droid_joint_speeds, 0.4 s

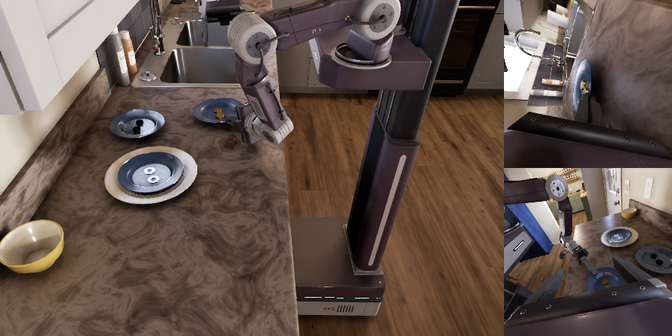R joints 17 50 99 57 77 33, 419 -74 230, -9 88 -47, 100 7 -7, 110. L joints 21 89 114 111 75 -113, 401 62 27, 52 -77 -37, -21 30 -93, 4. Torso joints 839. Camera 317 1109 665, 1 -78 -62, -100 -2 0

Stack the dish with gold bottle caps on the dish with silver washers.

[0.00, 0.00, 0.01, 0.00, 0.00, 0.00, 0.00, 0.13, -0.06, 0.07, -0.08, 0.10, -0.01, 1.00, 0.000]
